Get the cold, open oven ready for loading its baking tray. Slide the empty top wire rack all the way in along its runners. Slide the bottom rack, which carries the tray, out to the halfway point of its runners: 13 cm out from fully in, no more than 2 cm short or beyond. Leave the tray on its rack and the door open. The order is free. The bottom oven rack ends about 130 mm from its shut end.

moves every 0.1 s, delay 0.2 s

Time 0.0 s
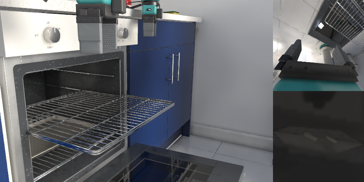C514 R517505508500600500516500599094 L487509371500600500516500599094

hold
R503504494496500503500
R508509484490500507500
R511513477487501510500
R513516473486501512500
R515519470487502513500
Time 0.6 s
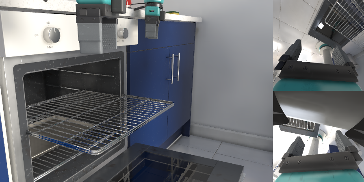C514 R520509502491599488516514598094 L487509371500600500516500599094

R516523467487503513500
R517526464488503513500
R518529463492504513500
R518531462495504513500
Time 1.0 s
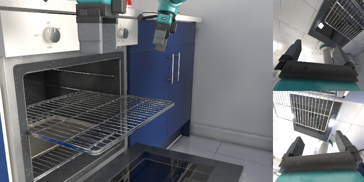C514 R527518488471591470514535593094 L487509371500600500516500599094

R518532463498503512500
R517532463501502512500
R515532464504502512500
R514534464506501512500
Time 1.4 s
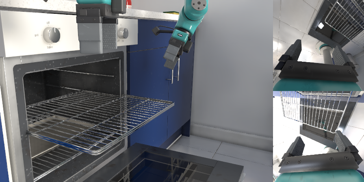C514 R534532472453583469512540591094 L487509371500600500516500599094

R514535465509500512500
R512535467511499512500
R509532471512499513500
R506529475512500514500
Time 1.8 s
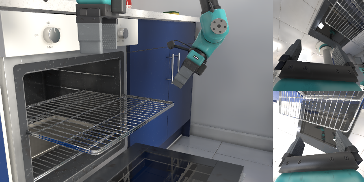C514 R540547457439576480505530595094 L487509371500600500516500599094

R504527479513500514500
R501525483513501514500
R497522487512502514500
R490519493510504513500
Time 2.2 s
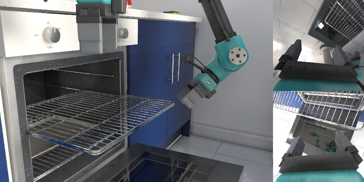C514 R542559447424565494501511599094 L487509371500600500516500599094

R481515499507506513500
R475510506504505511500
R472505513502503506500
R468501519
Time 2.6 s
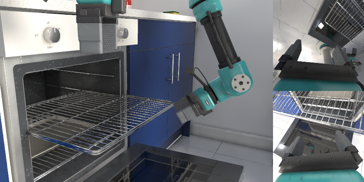C514 R534566447413549506507500600094 L487509371500600500516500599094

R464499521
R459499524
R456500526
R455500527
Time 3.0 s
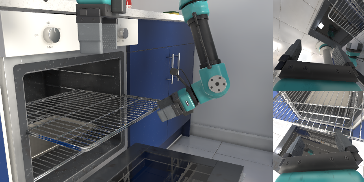C514 R519566456412548507508500600094 L487509371500600500516500599094

R454500527
R455500527
R455500527
R458500526
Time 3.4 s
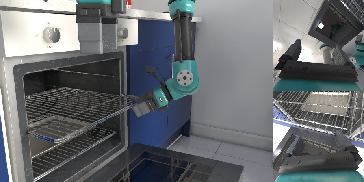C514 R499566468412548507508500600094 L487509371500600500516500599094

R463500522
R469500519
R476500514
R485500509
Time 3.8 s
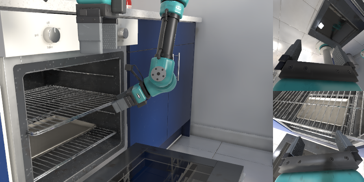C514 R482566477413548507508500600094 L487509371500600500516500599094

R494500504
R499500501
hold
hold
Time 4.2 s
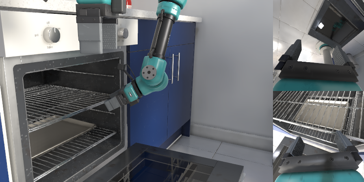C514 R478566480412548507508500600094 L487509371500600500516500599094

R499500500
R498500501
R497500502
R496500502
R496500502
R496500502
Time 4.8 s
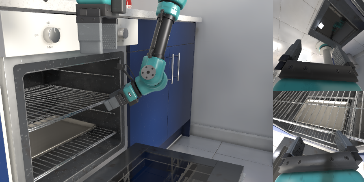C514 R477566480413548507508500600094 L487509371500600500516500599094

R496500502
R496500502
R496500502
R496500502
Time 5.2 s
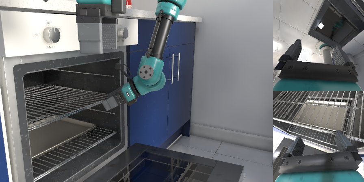C514 R475566481413548507508500600094 L487509371500600500516500599094

R496500502
R496500502
R500500500
hold
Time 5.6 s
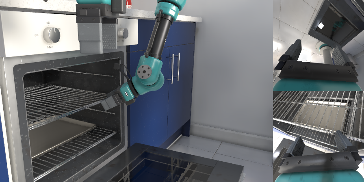C514 R474567482413548507508500600093 L487509370500600500516500599094

hold
R500500500
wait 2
R510504495500495496500
R520511490500490492500
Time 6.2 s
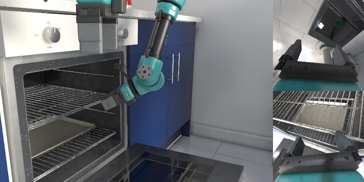C514 R474566482412548507508500600094 L487509371500600500516500599094

R520524491500487490500
R514536496501487491500
R503542503502490494500
R495544507502492497500
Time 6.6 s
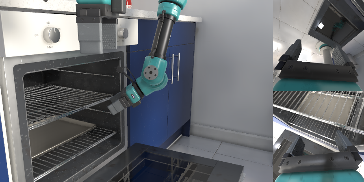C514 R481574479418558495493499600094 L487509371500600500516500599094

R487543512503494500500
R482539514504496502500
R479532515504497503500
R481524514504498503500
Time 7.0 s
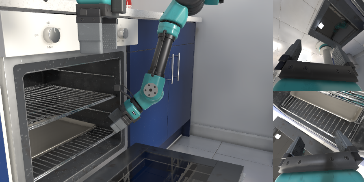C514 R478593483421561488482496598094 L487509371500600500516500599094

R488513508503499502500
hold
R499499501500500501500
hold
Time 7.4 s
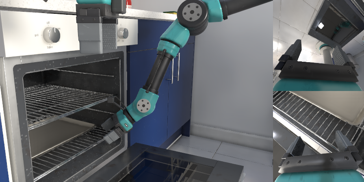C514 R471602487420559488479490597094 L487509371500600500516500599094

hold
hold
R499502499
R499504499
R500505499
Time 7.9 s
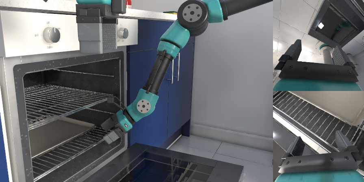C514 R471602487419558488479490597094 L487509371500600500516500599094

R500505500
R500505500
R500504500
R500505499
